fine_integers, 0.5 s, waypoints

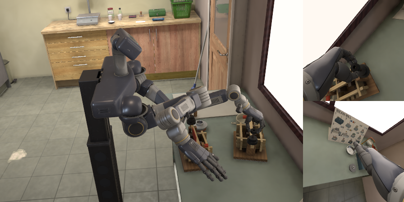R 318 -440 1143, -1 2 -100, 85 -53 -2, 28, tips 56 104 74, 27 141 100, 4 153 102, -18 144 97, -40 121 87. L 686 -14 1001, 1 2 -100, -96 27 0, 24, tips 15 -27 124, 24 -66 125, 6 -66 125, -10 -43 56, -22 -41 51. Base. Camera 163 -1288 1908, 0 88 -48, 100 -4 -7
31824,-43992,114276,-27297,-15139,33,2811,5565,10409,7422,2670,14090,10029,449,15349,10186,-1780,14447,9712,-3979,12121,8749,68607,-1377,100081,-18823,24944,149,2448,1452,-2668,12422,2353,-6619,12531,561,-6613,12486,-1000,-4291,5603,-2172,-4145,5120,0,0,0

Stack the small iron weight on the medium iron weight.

31820,-43941,114296,-27148,-15301,78,2787,5516,10370,7455,2712,14373,9649,477,15290,10221,-1783,14449,9707,-4034,12329,8448,68607,-1377,98081,-18955,24964,124,965,1668,-4329,12008,2308,-5754,12263,545,-5957,12269,-1011,-4317,5575,-2131,-4149,5135,-4,-53,-5
